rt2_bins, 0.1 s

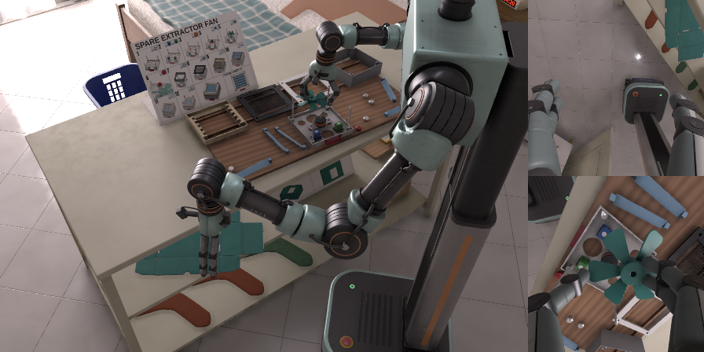R 352 -358 160, 9 -1 -100, 98 -17 9, 62, tips 0 -41 145, 12 39 147, -12 39 147. L 512 317 193, 0 0 -100, 0 -100 0, 126, tips 0 75 145, 12 -74 147, -12 -74 147. Base. Camera 226 1036 1214, 16 -68 -71, -98 -20 -2

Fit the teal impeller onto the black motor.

0 121 123 118 129 128 123 159 128 128 128 128 128 128 128 128 128 128 128 128 128 128 128 0 128 128 128 128 128 128 128 128 128 128 128 128
